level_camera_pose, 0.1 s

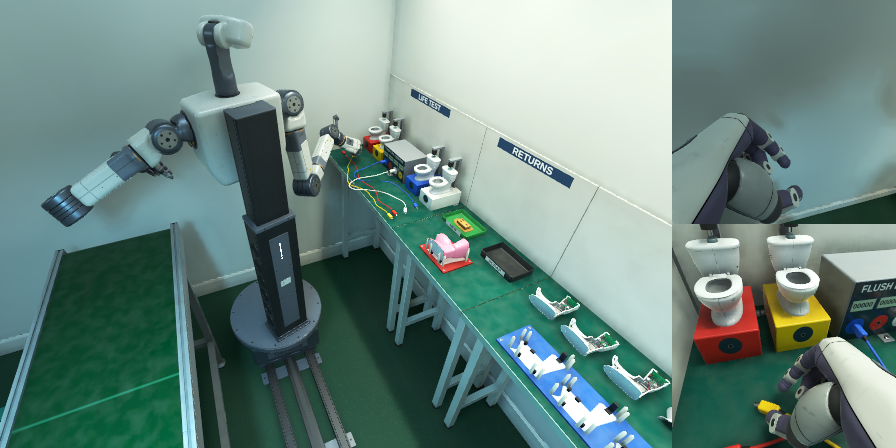R 77 853 1659, 8 82 57, 99 0 -15, 12, tips 14 28 124, 15 66 125, 7 43 74, -10 41 66, -22 39 60. L -731 769 1312, 51 82 26, 45 0 -89, 12, tips 15 -28 124, 15 -65 125, 6 -44 74, -10 -40 66, -22 -39 59. Base. Camera 894, -1 63 78, 100 2 0
R519713665508582557599500485012t500500500i500500500m500500500r500500500l500500500 L317692578551582526545500411012t500500500i500500500m500500500r500500500l500500500 B500500500

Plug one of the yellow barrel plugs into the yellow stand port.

R519718666511582557598500481012 Li499499500l501500500
